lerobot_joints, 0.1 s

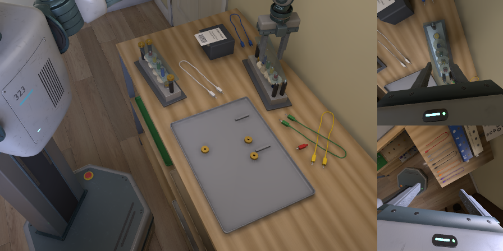R joints 22 131 -8 117 132 -87 15, 332 -501 1228, 0 0 -100, 0 -100 0, 128. L joints 98 56 -108 72 -82 81 127, 667 525 930, -1 0 -100, 93 38 -1, 56. Torso joints 696. Base. Camera 643 -458 1789, -17 57 -80, 97 26 -2
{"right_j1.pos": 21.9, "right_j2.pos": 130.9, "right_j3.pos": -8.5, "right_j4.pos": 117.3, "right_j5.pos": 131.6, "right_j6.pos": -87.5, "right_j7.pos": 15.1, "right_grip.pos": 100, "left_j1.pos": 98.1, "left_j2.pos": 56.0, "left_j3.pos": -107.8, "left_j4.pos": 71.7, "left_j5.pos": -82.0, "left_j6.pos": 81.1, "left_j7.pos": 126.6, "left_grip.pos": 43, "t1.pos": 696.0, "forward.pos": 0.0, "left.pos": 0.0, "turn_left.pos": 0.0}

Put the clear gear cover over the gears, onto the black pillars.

{"right_j1.pos": 21.9, "right_j2.pos": 130.9, "right_j3.pos": -8.4, "right_j4.pos": 117.3, "right_j5.pos": 131.6, "right_j6.pos": -87.5, "right_j7.pos": 15.1, "right_grip.pos": 100, "left_j1.pos": 96.9, "left_j2.pos": 56.2, "left_j3.pos": -108.0, "left_j4.pos": 69.8, "left_j5.pos": -82.5, "left_j6.pos": 79.8, "left_j7.pos": 131.2, "left_grip.pos": 36, "t1.pos": 696.0, "forward.pos": -0.1, "left.pos": 0.0, "turn_left.pos": 0.0}
